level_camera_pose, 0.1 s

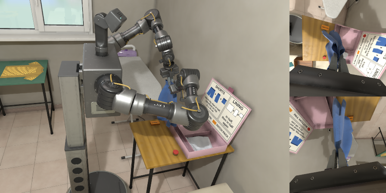R 256 659 1143, 0 73 68, -93 26 -28, 7. L 229 641 1216, 24 96 13, 92 -27 27, 6. Base. Camera 1049, 5 53 85, 100 -9 0
R564665536500573568407526472007 L557660554524596513592473527006 B500500500

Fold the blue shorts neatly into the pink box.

R564665536500573569407526472005 L557660554524596513592473527004
